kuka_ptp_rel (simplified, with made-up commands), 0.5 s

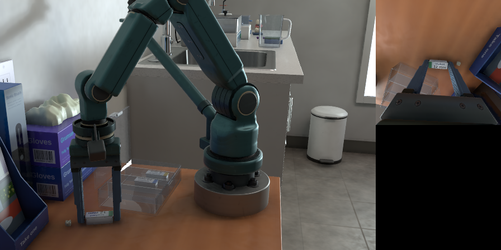R joints 3 28 117 0 34 112, 255 -56 16, 0 0 -100, 90 -43 0, 50. Camera 499 580 397, -53 -79 -31, -83 56 1

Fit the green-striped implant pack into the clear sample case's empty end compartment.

PTP_REL {A1 0.00, A2 -3.94, A3 -1.53, A4 0.04, A5 5.50, A6 -0.05}
GRIP(44.4)
